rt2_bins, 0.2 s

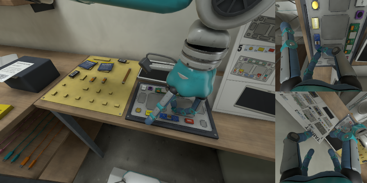R 442 -181 382, 10 -26 -96, 1 97 -26, 60, tips 0 -37 123, 36 0 123, 0 36 123, -36 0 123. L 330 -44 45, 0 0 -100, 74 68 0, 5, tips 0 9 122, 87 0 116, 0 -10 122, -86 0 116. Base. Head 13 46. Camera 156 18 260, 68 16 -72, 22 -97 0

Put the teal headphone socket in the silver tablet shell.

0 128 128 128 128 128 128 134 128 128 128 128 128 128 128 128 128 128 128 128 126 116 128 128 127 99 253 128 128 128 128 128 128 128 128 128 128 128 128 128 128 128 128 128
